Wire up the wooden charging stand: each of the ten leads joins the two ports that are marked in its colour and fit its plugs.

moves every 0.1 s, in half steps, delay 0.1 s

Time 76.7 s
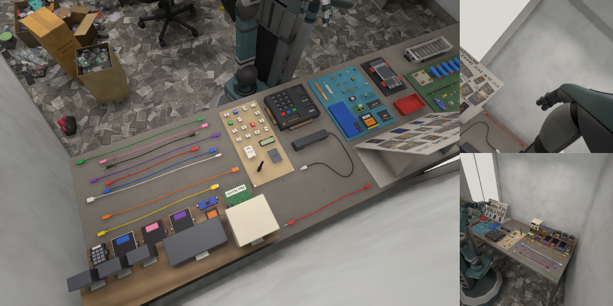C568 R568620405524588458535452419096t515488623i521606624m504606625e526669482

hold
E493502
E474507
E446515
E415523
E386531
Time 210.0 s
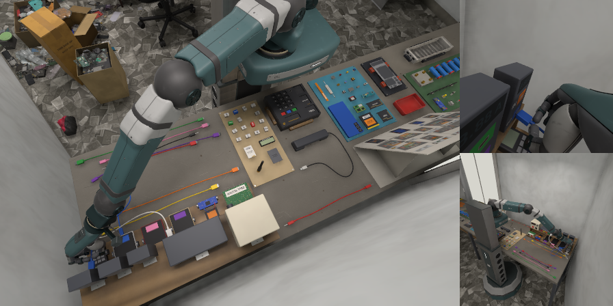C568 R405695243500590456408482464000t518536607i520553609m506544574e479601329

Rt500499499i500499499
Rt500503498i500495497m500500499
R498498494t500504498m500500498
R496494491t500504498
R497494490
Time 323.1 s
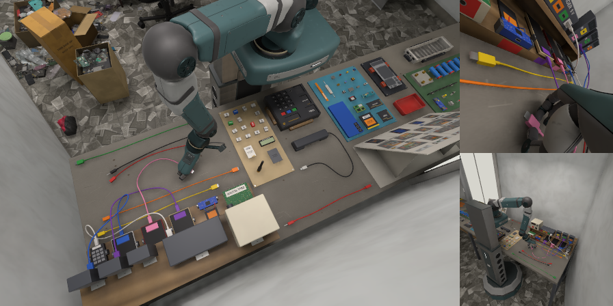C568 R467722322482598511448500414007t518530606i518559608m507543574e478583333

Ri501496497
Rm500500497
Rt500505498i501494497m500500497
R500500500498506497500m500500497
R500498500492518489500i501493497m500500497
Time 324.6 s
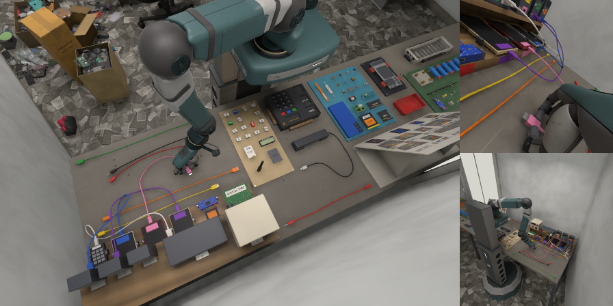C568 R468722321509598481410500457004t518533606i518560608m507545563e475585336

R501502502478528491500
R501502502477528492500
R501502502475528494500
R501502502474528495500
R501502502472526496500
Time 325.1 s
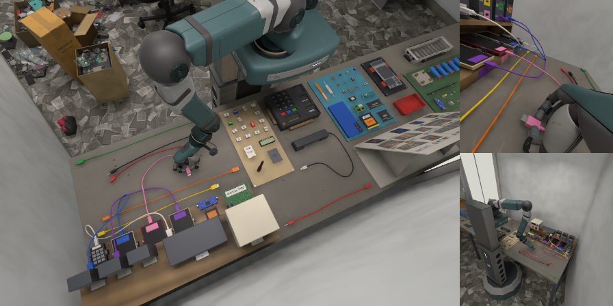C568 R468722321507590457402500482004t517533606i518560608m507545563e473591336

R501502502472524496500
R501502502473522498500
R501502502474518499500
R500502500484510499500
R500502500503498500500
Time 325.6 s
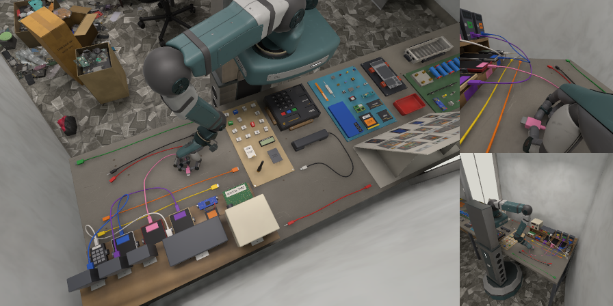C568 R468722320500578438400500500004t517533606i518560608m507545563e473600336

R499500498516488501500
R499500498521486502500
R500500500516488501500
hold
R500500500
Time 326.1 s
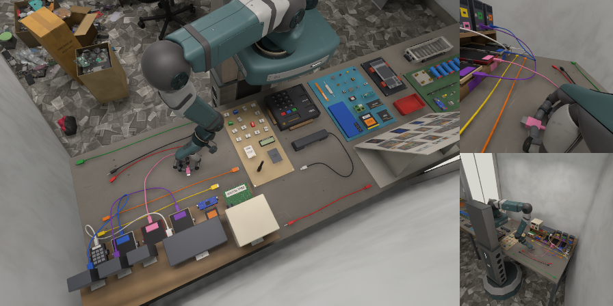C568 R468722321505586448400500491004t518533606i518560608m507545563e473595336

hold
hold
Rt501509495i502488493m500500501
R500496500t502517491i504481488
R498472494500498500500t503521488i505478485
R493448488
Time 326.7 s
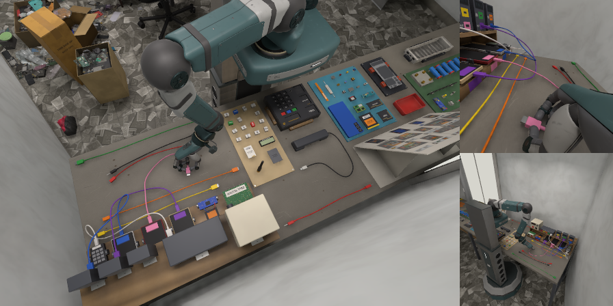C568 R468720320505586449400500490004t518533607i518559608m507545564e473592336

R484434472501496502500t502522486i505477484m500500499
R473428458501492502500
R466430445502492503500
R462434439502492503500
R457442432502492503500
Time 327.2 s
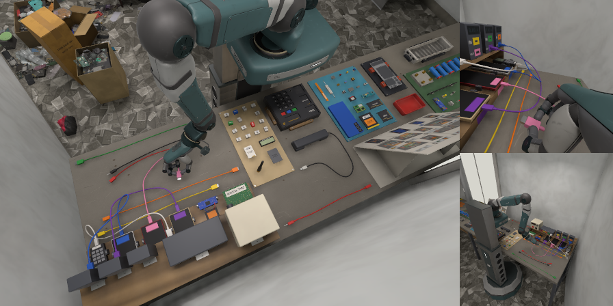C568 R460702308506587450401498484004t519533607i519559609m507545563e479571337

R453450428502492503500
R450458423502492503500
R447464422502492503500
R448470421501492504500
R450476420501492504500
